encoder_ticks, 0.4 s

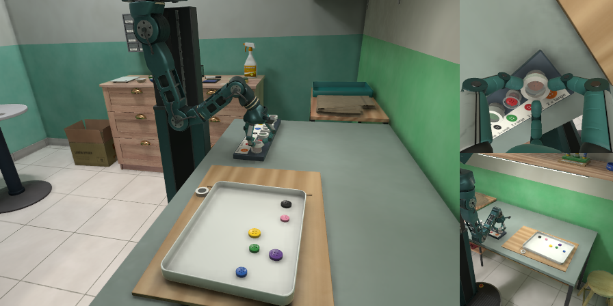R joints -88 7 119 10 -87 167, 74 377 59, 0 0 -100, 24 -97 0, 43, tips 0 -32 137, 25 15 137, -24 14 136. Torso joints 749. Base. Camera 1164 508 509, -89 -20 -41, -20 98 -4
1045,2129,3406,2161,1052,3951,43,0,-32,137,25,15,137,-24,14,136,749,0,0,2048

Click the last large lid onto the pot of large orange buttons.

1045,2118,3391,2162,1078,3947,28,0,-25,134,15,9,131,-17,8,133,749,0,0,2048
